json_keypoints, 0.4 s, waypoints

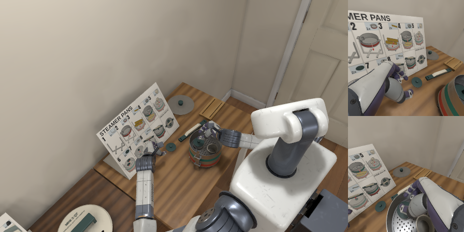R 472 -173 156, 53 37 -76, 58 -81 0, 11, tips 15 28 124, 15 64 125, 6 43 73, -10 40 65, -21 39 59. L 564 3 114, -10 -67 -74, -99 14 1, 16, tips 15 -24 124, 16 -67 125, 6 -43 74, -10 -41 66, -21 -39 59. Base. Camera -30 459 1233, 48 -44 -76, -70 -71 -3
{"right": {"points": [408.2, -217.6, 248.0, 462.5, -160.0, 156.4, 480.8, -185.6, 156.6], "thumb": [14.9, 27.5, 123.8], "index": [15.1, 64.4, 125.0], "middle": [6.5, 43.4, 73.3], "ring": [-9.7, 40.4, 65.4], "little": [-21.0, 39.4, 59.2]}, "left": {"points": [576.0, 83.9, 202.1, 546.1, 6.0, 113.9, 582.0, 1.0, 113.6], "thumb": [15.4, -23.8, 124.1], "index": [15.7, -66.8, 125.1], "middle": [6.0, -43.4, 73.7], "ring": [-10.0, -40.6, 65.6], "little": [-21.2, -39.4, 59.3]}, "base": [0.0, 0.0, 0.000]}

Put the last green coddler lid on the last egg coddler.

{"right": {"points": [401.4, -293.3, 285.6, 460.8, -236.5, 197.3, 474.9, -256.4, 197.4], "thumb": [15.9, 33.1, 123.0], "index": [16.3, 57.6, 124.1], "middle": [6.5, 43.4, 71.8], "ring": [-9.6, 40.1, 64.2], "little": [-21.0, 39.4, 58.2]}, "left": {"points": [600.8, 18.4, 178.2, 578.4, -57.3, 86.2, 613.1, -59.5, 86.1], "thumb": [15.4, -25.8, 124.1], "index": [14.9, -68.1, 125.8], "middle": [6.0, -43.4, 74.7], "ring": [-10.0, -39.6, 65.8], "little": [-21.1, -38.4, 59.7]}, "base": [0.0, 0.2, 0.000]}
